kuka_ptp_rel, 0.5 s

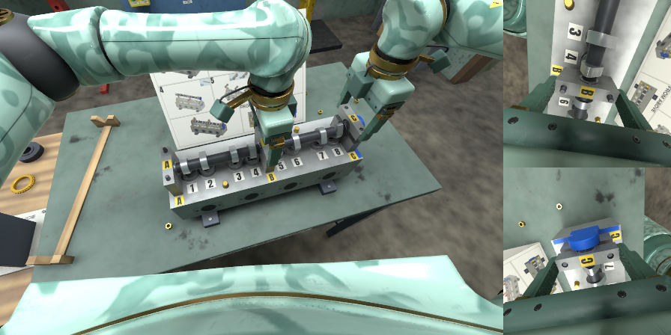R joints 98 56 -89 115 -125 111 101, 446 -249 178, -1 0 -100, -98 -21 0, 89. L joints 97 5 -89 99 124 -111 51, 402 -49 167, 0 0 -100, 98 21 0, 89. Torso joints 302. Base. Head -3 61. Camera 146 -4 519, 48 -3 -87, -6 -100 0

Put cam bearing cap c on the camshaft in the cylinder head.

R: PTP_REL {A1 -1.39, A2 -0.07, A3 -0.23, A4 0.05, A5 -0.71, A6 -1.36, A7 0.74}
R: GRIP(79.2)
L: PTP_REL {A1 -0.20, A2 -0.07, A3 -0.16, A4 -0.25, A5 -0.22, A6 0.14, A7 0.00}
L: GRIP(79.2)
